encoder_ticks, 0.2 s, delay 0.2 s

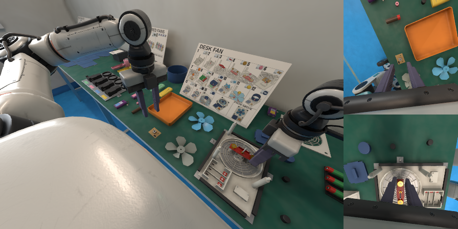R joints 107 20 -109 96 -75 76 -11, 449 -56 56, 0 0 -100, -99 14 0, 28. L joints 115 80 -96 130 106 -102 -51, 316 326 136, 0 0 -100, 98 -22 0, 39. Torso joints 275. Base. Head 42 46. Camera 130 53 445, 52 46 -72, 66 -75 0
3268,2271,808,3135,1199,2911,1925,28,3361,2956,954,3523,3253,892,1465,39,275,0,0,2048,2521,2571

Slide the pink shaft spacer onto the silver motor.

3321,2314,844,3164,1242,2967,1914,40,3325,3018,948,3453,3190,888,1329,39,275,0,0,2048,2520,2571
